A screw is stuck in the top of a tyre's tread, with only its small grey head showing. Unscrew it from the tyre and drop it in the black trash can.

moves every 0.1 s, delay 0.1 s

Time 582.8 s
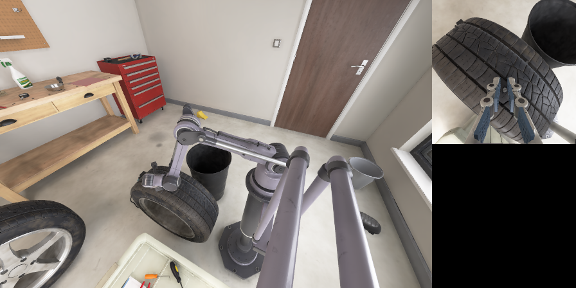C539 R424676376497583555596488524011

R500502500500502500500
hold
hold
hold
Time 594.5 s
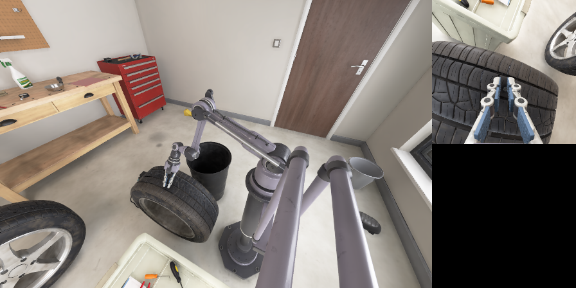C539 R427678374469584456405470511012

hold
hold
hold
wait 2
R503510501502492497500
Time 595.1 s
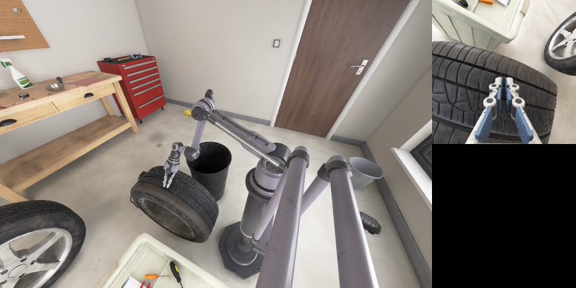C539 R426678374468584456405469511006

R503511500503484496500
R503511501503482496500
R503510502503483496500
R502508504503490498500
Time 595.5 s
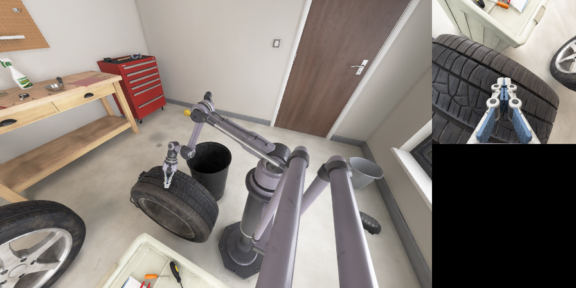C539 R427679374480585452405472490000

hold
R502508504502499499500
hold
hold
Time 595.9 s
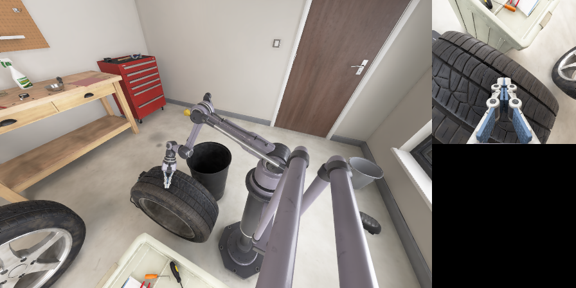C539 R427679374484586451405472484000

R500500500500500500500
hold
hold
hold
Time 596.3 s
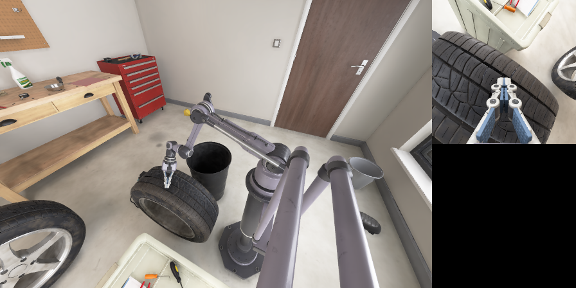C539 R427678374484585450405472484000

hold
R500498500500500500513
R501495500500501500500
R501494501500506500500
R501496502501511500500
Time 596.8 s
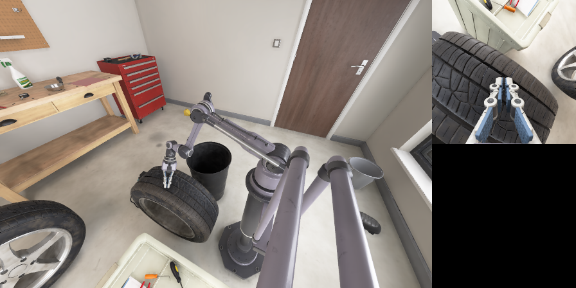C539 R427677374483585451405472484012

R500498502501514501497
R500499501500513501500
R500501501500508500500
R500502501
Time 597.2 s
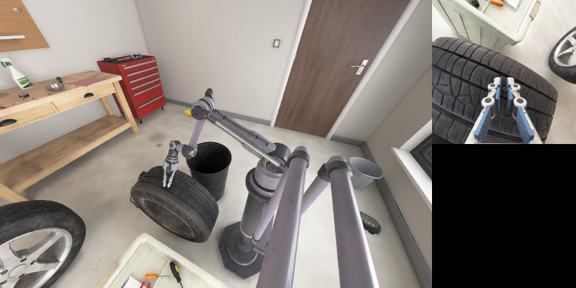C539 R427676374474586455404472502010

hold
hold
hold
R499500500499504501500
R498500499499507501500
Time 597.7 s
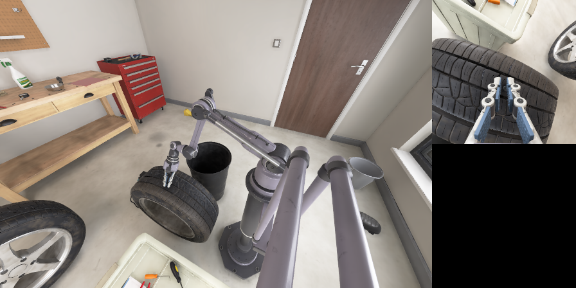C539 R427677375473586456404472504010

R499500500500505500500
hold
R500500500
hold
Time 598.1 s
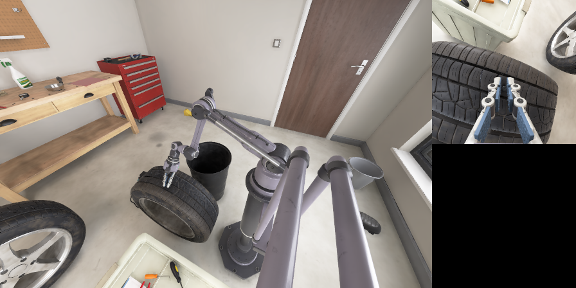C539 R427677374470585458405471511010

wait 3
R500501500
R500503500
R500504501
R500505501
R501505502
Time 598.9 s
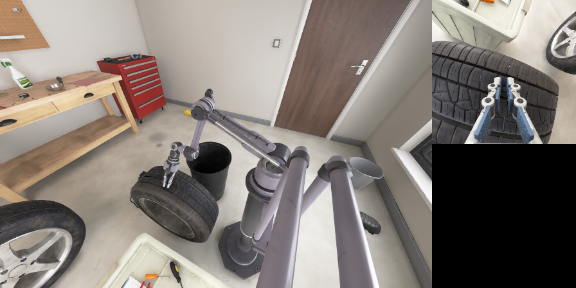C539 R427678374470585457405471511010

hold
hold
R500503501501500500503
R500501500
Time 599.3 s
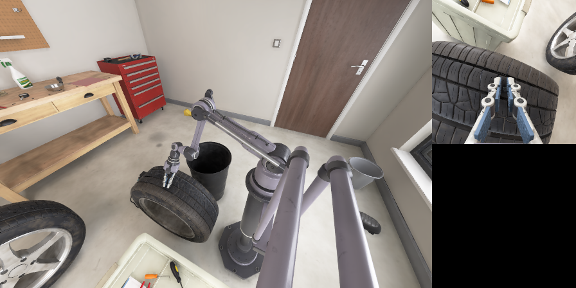C539 R427678374469585457405471511010

R500499500
R500497500
R500496500
R500496501
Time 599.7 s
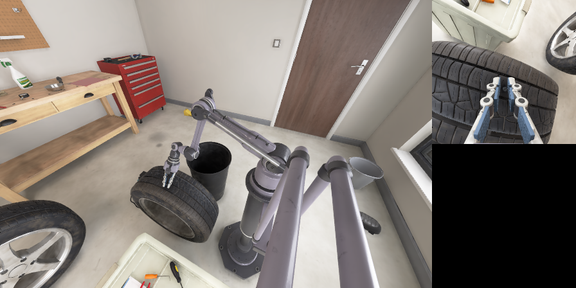C539 R427677374469585457405471510013

R500499501
R500501500
hold
hold
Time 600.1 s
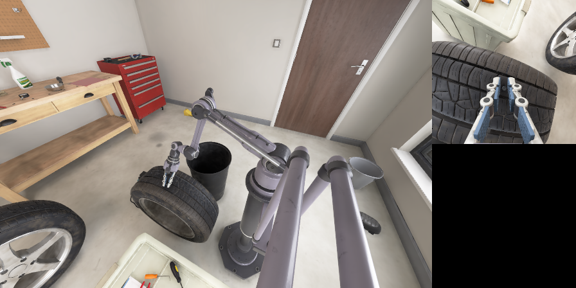C539 R427677374469585458405471510013

hold
R500500500500500500496
hold
hold
hold
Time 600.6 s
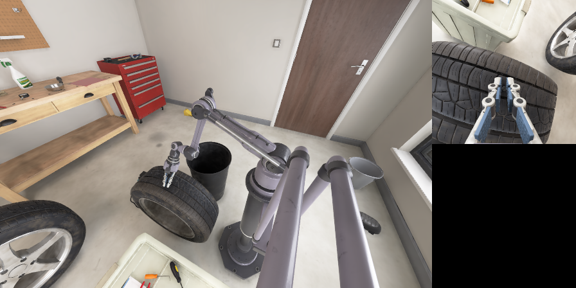C539 R427677374469585458405471510009

R500502500
R500503501
R500504501
R501505501
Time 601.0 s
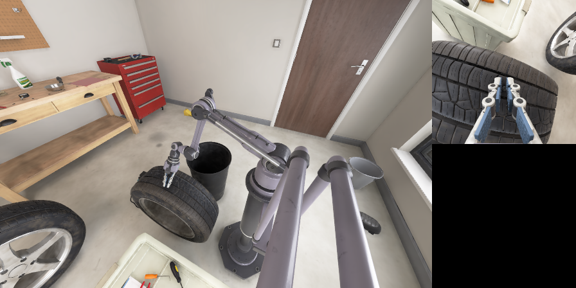C539 R427677374469585457405471510009

R501506502
hold
hold
R501503501501501499503
R500501500
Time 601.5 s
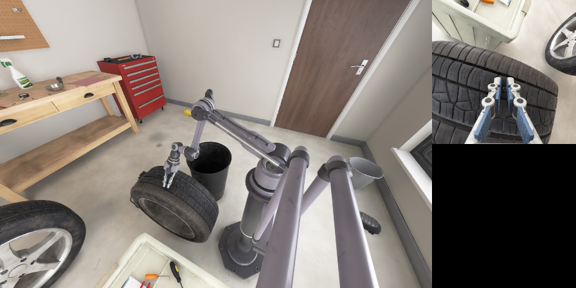C539 R427678374469585457405470510010

R500499500
R500497500
R500496500
R500496501
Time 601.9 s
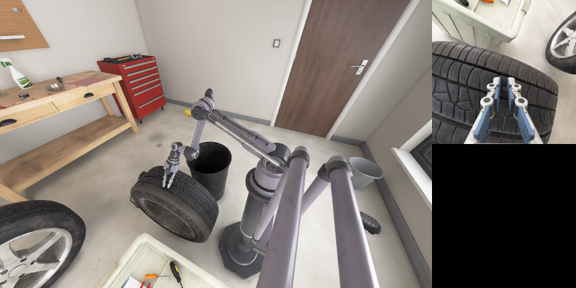C539 R427677374469585458405471511013

R500499501
R500501500
hold
hold
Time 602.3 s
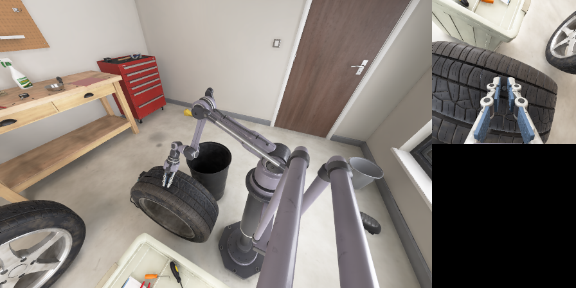C539 R427677374469585458405471511013

hold
R500500500500500500496
hold
hold
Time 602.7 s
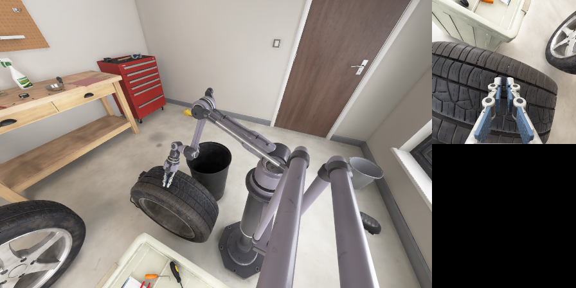C539 R427677374469585458405471511009

hold
R500501500
R501503500
R501505501
R502505501
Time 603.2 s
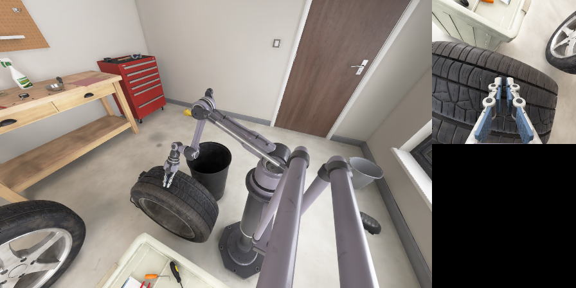C539 R427677374469585458405471511008

R502506501
hold
hold
R502505501500500498491
hold
